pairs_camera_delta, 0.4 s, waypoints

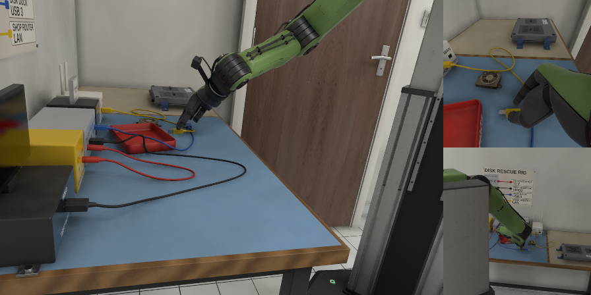R -113 -65 893, -61 77 16, -9 -27 96, 6, tips 15 32 125, 16 62 125, 6 44 70, -10 40 62. Base. Camera 268, 10 -94 -33

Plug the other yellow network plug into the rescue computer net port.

position x=+0 y=-4 z=-1 rotation rx=+0.3 ry=+0.0 rz=+0.3 grip=+1 thumb thumb_x=+0 thumb_y=+1 thumb_z=+0 index index_x=-1 index_y=+0 index_z=+1 middle middle_x=+0 middle_y=+0 middle_z=+3 ring ring_x=+0 ring_y=+0 ring_z=+3 | base forward=+0 left=+0 turn_left=+0.0
